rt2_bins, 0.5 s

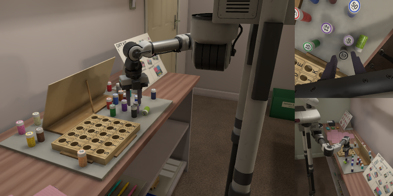R 557 -151 86, 4 -6 -100, -79 -62 1, 36. Base. Camera 188 767 525, 29 -87 -39, -95 -31 -1

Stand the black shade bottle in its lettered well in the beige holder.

0 129 128 109 128 128 128 208 128 128 128
